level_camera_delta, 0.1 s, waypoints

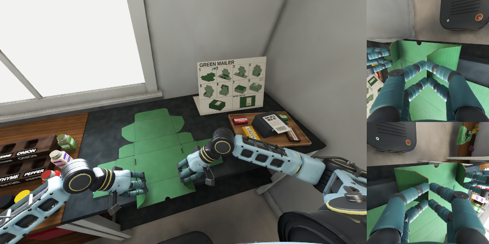R 1 543 223, -55 82 -15, -79 -57 -22, 0, tips 19 -4 129, 19 10 130, -19 7 130, -19 -6 129. L -150 544 182, 55 82 15, -79 57 -22, 0, tips 19 1 128, 19 -9 131, -19 -5 129, -19 6 130. Base. Head -15 47. Camera 611, 0 73 68, 100 0 0

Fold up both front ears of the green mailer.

R472538493501500500506t500495502i500502502m500501501r500497502 L528538507501500500501t500489495i500525487m500520489r500481490 E502500
